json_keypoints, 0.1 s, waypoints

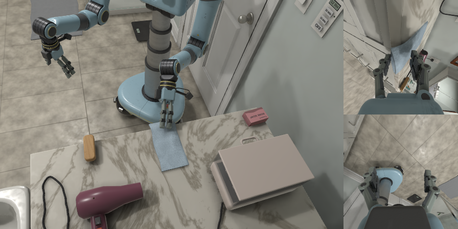R 515 -241 790, 0 0 -100, 0 -100 0, 104. L 571 331 861, 78 36 -51, 37 39 84, 50. Camera 1044 517 1694, -53 -18 -83, -47 88 11
{"right": {"points": [515.3, -241.1, 909.6, 515.3, -179.2, 789.6, 515.3, -303.2, 789.6]}, "left": {"points": [476.9, 287.4, 921.7, 583.7, 344.0, 890.0, 557.7, 317.0, 831.1]}}

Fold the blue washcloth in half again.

{"right": {"points": [515.5, -240.9, 909.5, 515.4, -178.9, 789.5, 515.4, -302.9, 789.5]}, "left": {"points": [477.9, 286.4, 932.6, 583.6, 342.9, 898.5, 558.3, 316.7, 842.4]}}
